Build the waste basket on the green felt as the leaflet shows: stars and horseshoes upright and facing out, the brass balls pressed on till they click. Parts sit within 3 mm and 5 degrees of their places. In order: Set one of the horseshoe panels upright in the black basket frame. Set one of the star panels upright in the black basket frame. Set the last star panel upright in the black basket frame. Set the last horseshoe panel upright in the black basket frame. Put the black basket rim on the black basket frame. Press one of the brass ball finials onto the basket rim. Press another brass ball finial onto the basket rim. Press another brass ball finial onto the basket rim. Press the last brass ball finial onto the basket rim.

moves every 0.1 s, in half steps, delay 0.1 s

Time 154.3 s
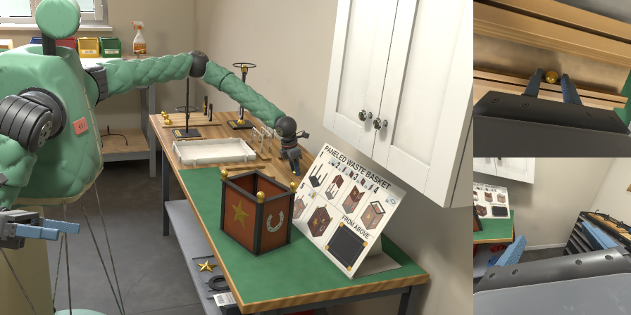C522 R423631455600507495498458409110e315730507 L571708720529595509529500404037e457609780

L498508499
L498508499
L498506499
hold
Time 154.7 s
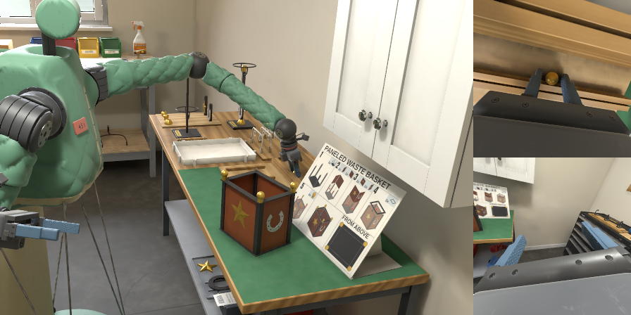C522 R423631455600507495498458409110e315730507 L571711720529595509529500404037e457610780

hold
hold
L498496499500498500463
hold
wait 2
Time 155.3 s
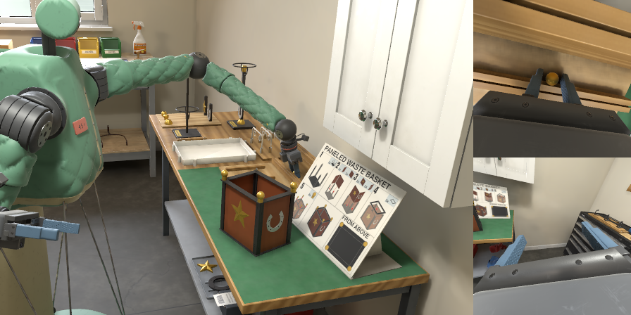C522 R423631455600507495498458409110e315730507 L571711720529595509530500405025e458610780

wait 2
L498492499
L498480499
L497462497
L497440497e498478501
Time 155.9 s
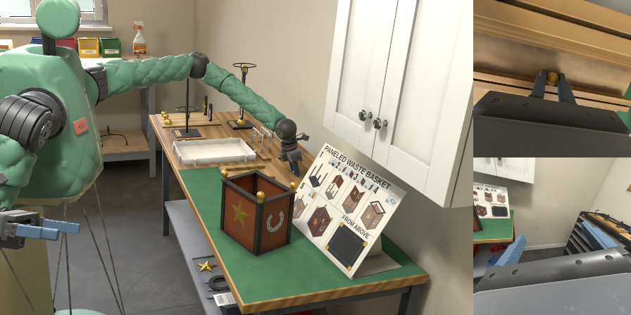C522 R423631455600507495498458409110e315730507 L571710720529595509530500405022e457610780

L494424490e495470503
L489414478501502498500e495470503
L478422461e498472499
L467436439500504500500e504476495
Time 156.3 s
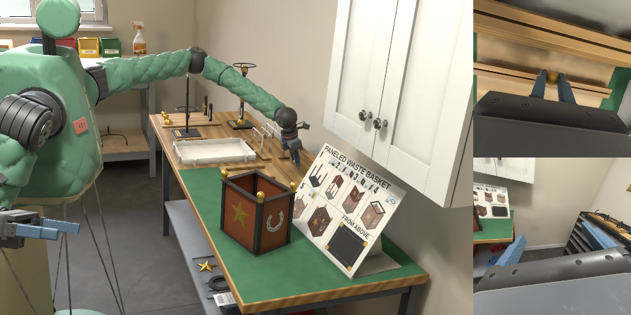C522 R423631456600507495498458409110e315730507 L570696718530595509530500405022e455604782

L461448423499504502500e511482489
L457456416499504502500e517482484
L452462410500504500500e520482481
L450464410500504500500e523482477
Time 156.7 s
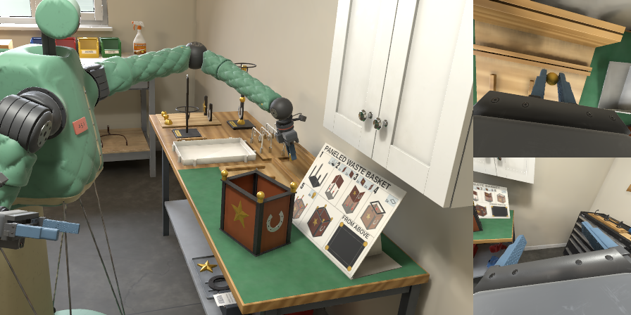C522 R423631455600507495498458409110e315730507 L562684703530595508527500404022e456599781

L451460408500506500500e525484476
L452462410e528484473
L450464410499504502500e532482467
L451462408499504502500e532478465
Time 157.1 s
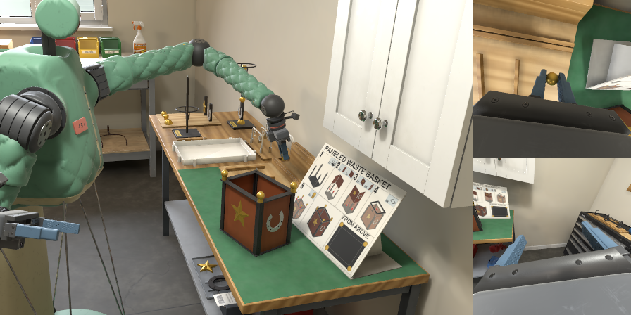C522 R423631455600507495498458409110e315730507 L552677684530595507524500403022e460595776

L451460408500506500500e536478458
L452462410e537478456
L452464412500504500500e537480454
L451462408499506502500e538478452
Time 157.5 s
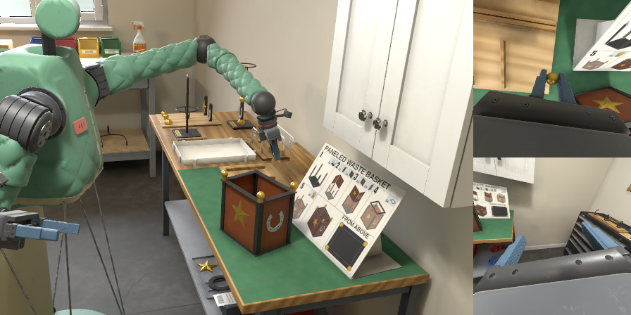C522 R423631455600507495498458409110e315730507 L542669664530595506521500402022e466590769

L451460408e540476447
L452462412498504499500e539478442
L453466414498504499500e537476442
L455474421500504500500
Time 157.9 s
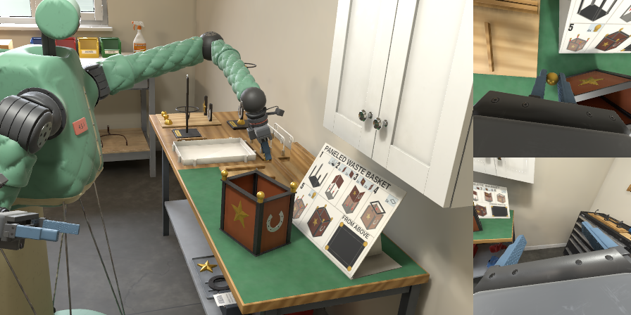C522 R423631455600507495498458409110e315730507 L532662644530595505518500402022e474585758

L462484434500504500500
L473496453
L483504472
L491508489
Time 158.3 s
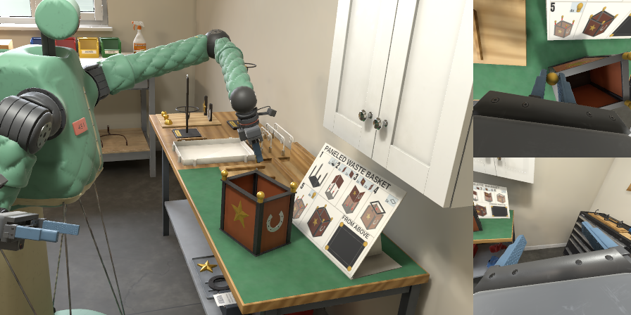C522 R423631455600507495498458409110e315730507 L524659630530595505515500401022e480582748

L496506499500502500500
hold
hold
hold
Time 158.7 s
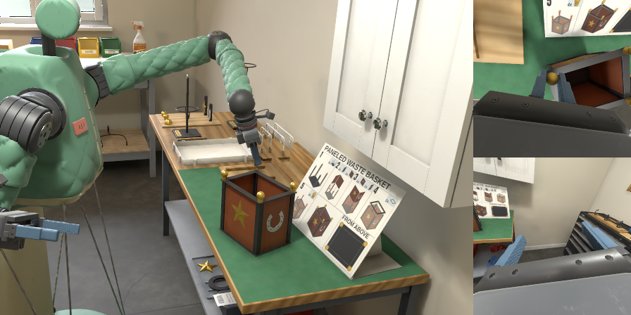C522 R423631455600507495498458409110e315730507 L523660628530595504514500401022e481582746

hold
L499498504
L498500506
hold
L498498506
hold
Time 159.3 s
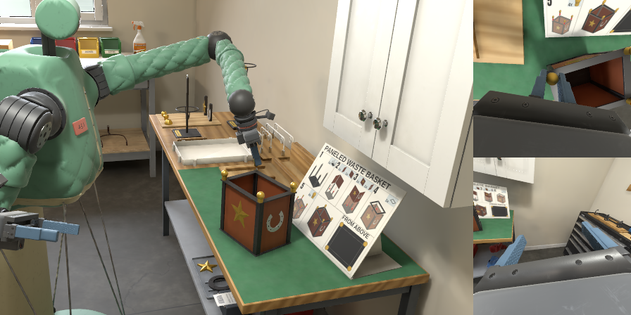C522 R423631455600507495498458409110e315730507 L524661628530595504514500401022e481583747

hold
hold
L498500501
L498506501
L499508504
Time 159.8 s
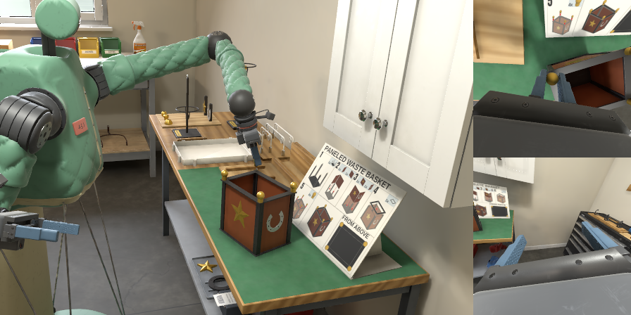C522 R423631455600507495498458409110e315730507 L524661629530595504514500401022e481583747

L499508504
L499508504
L498508501
L498508501
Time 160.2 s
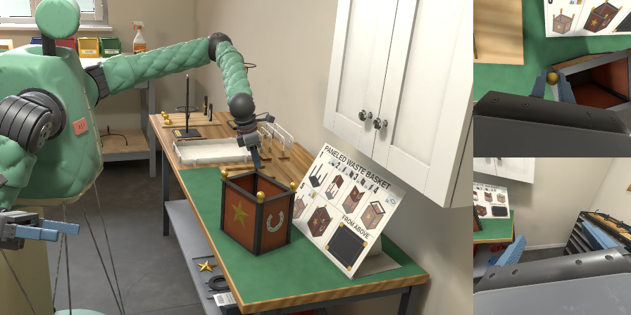C522 R423631455600507495498458409110e315730507 L524664629530595504514500401022e481584747

L498510501e505506495
L498510501e505506495
L497510503e503502497
L497512503
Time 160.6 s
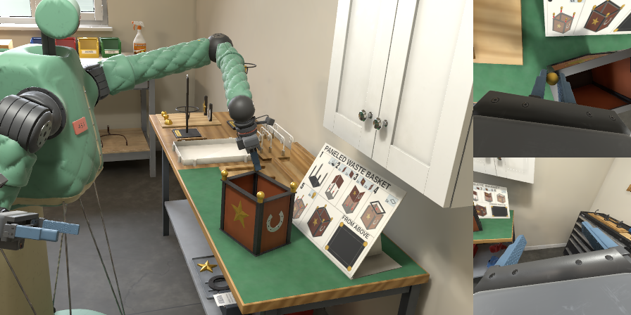C522 R423631455600507495498458409110e315730507 L524666629531595504514500401022e482585747

L497516503
L499520504
L499498502500500500500
L499498504499500502500
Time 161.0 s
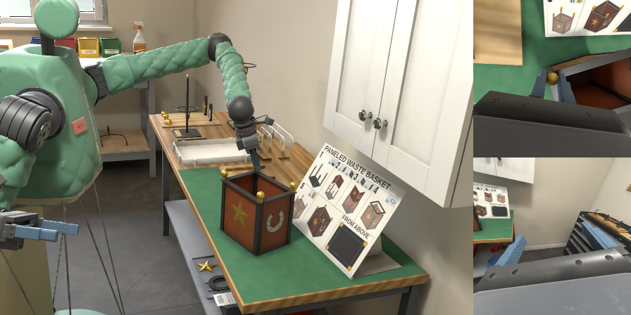C522 R422631455600507495498458409110e315730507 L524666629531595504514500401022e482585746

hold
hold
hold
hold
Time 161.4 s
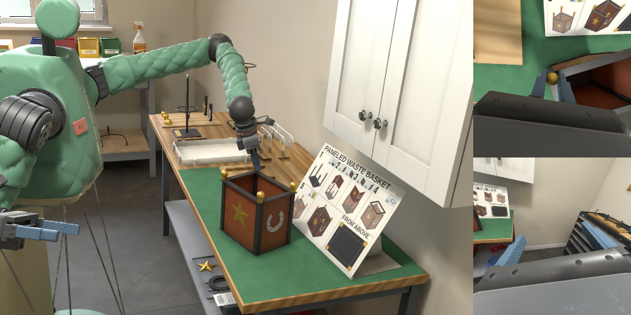C522 R423631455600507495498458409110e315730507 L524666629530595504514500401022e482585747

L497496503500500500540
L497496503500500500540
L497496503500500500540
hold
hold
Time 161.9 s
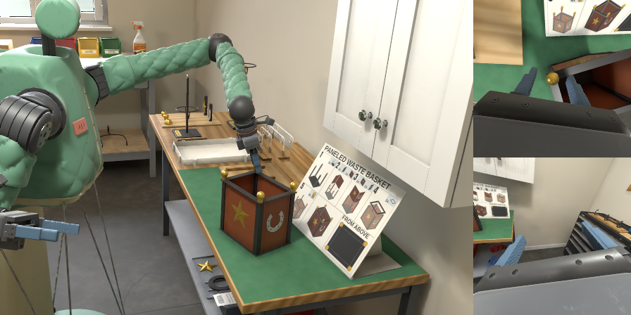C522 R423631455600507495498458409110e315730507 L524666629530595504514500401066e482585747

hold
L499496502
L499484502
L497468503
L496446507
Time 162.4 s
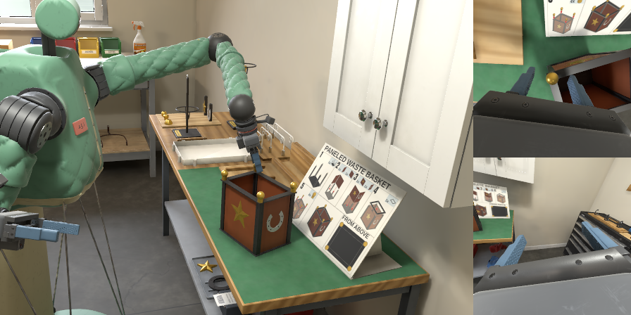C522 R423631455600507495498458409110e315730507 L524664629530595504514500401066e482584747

L494428515e484470514
L487416532e471464529
L482414549e461470545
L478422566e448474560
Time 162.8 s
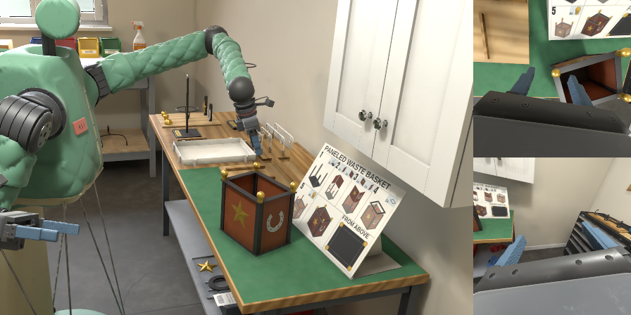C522 R423631455600507495498458409110e315730507 L522649633530595504514500401066e477578751

L475430576
L475434574
L479446563
L486464542
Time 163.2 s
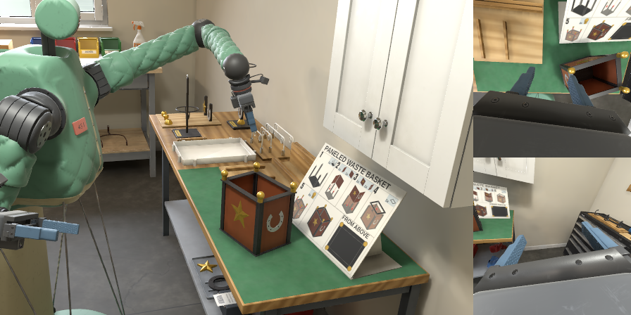C522 R422631455600507495498458409110e315730507 L517634648531595504514499401066e465574765

L492478523
L495490511
L497496503
hold
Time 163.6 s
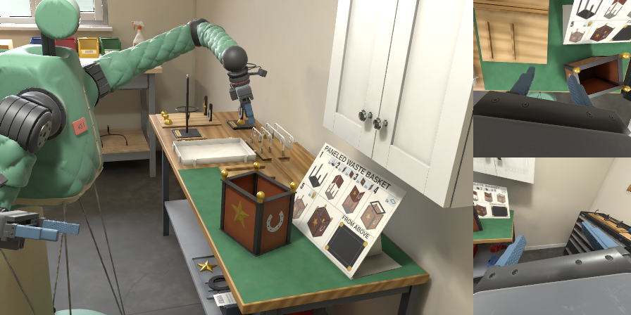C522 R423631455600507495498458409110e315730507 L516631653530595504514500401066e460573770

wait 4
L498498499
hold
hold
hold
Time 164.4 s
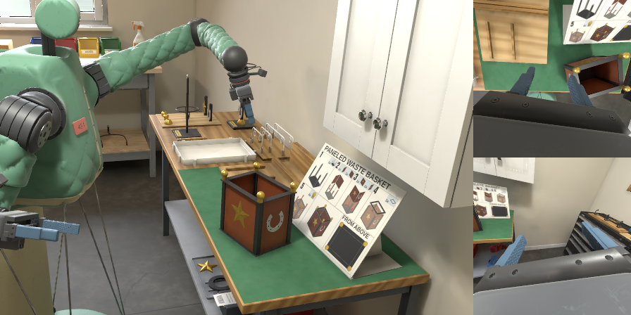C522 R423631455600507495498458409110e315730507 L516631653530595504514500401066e460573770

hold
hold
hold
hold
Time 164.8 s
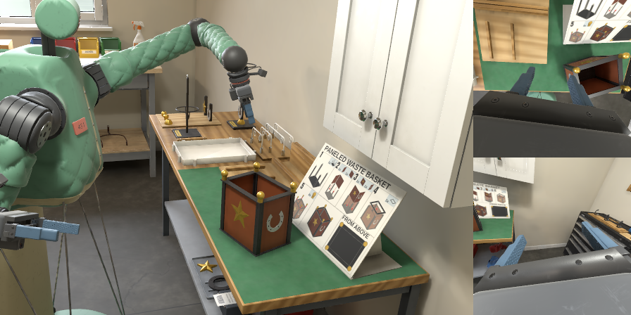C522 R423631455600507495498458409110e315730507 L516631653530595504514500401066e460573770

hold
hold
hold
hold
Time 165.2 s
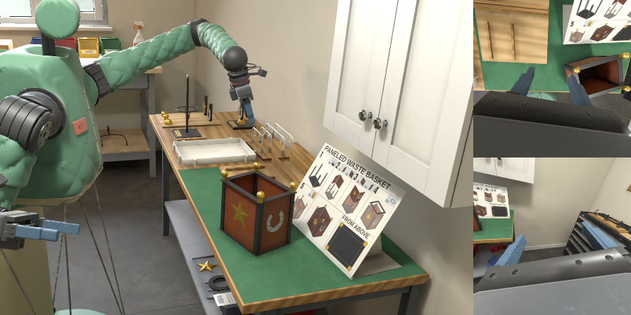C522 R423631455600507495498458409110e315730507 L516631653530595504514500401066e460573770

done
